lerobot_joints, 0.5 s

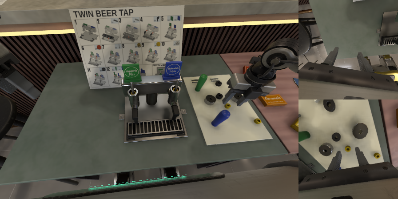R joints 96 83 -111 120 -97 77 -127, 337 -358 40, -1 0 -100, -26 -96 0, 43. L joints 96 72 -74 128 -75 106 -142, 321 274 210, 0 0 -100, -34 -94 0, 59. Torso joints 332. Base. Head -6 55. Camera 112 -8 428, 57 -6 -82, -10 -99 0
{"right_j1.pos": 96.0, "right_j2.pos": 82.9, "right_j3.pos": -111.1, "right_j4.pos": 120.2, "right_j5.pos": -96.8, "right_j6.pos": 76.8, "right_j7.pos": -126.8, "right_grip.pos": 39, "left_j1.pos": 95.8, "left_j2.pos": 71.7, "left_j3.pos": -74.1, "left_j4.pos": 127.8, "left_j5.pos": -74.9, "left_j6.pos": 105.6, "left_j7.pos": -141.8, "left_grip.pos": 54, "t1.pos": 331.6, "forward.pos": 0.0, "left.pos": 0.0, "turn_left.pos": 0.0, "pan.pos": -6.0, "tilt.pos": 55.1}

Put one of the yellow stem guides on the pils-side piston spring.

{"right_j1.pos": 94.4, "right_j2.pos": 82.2, "right_j3.pos": -111.8, "right_j4.pos": 119.6, "right_j5.pos": -98.1, "right_j6.pos": 74.7, "right_j7.pos": -126.3, "right_grip.pos": 39, "left_j1.pos": 95.8, "left_j2.pos": 71.7, "left_j3.pos": -74.1, "left_j4.pos": 127.8, "left_j5.pos": -74.9, "left_j6.pos": 105.6, "left_j7.pos": -141.8, "left_grip.pos": 54, "t1.pos": 331.6, "forward.pos": -0.1, "left.pos": 0.0, "turn_left.pos": 0.0, "pan.pos": -6.2, "tilt.pos": 55.0}
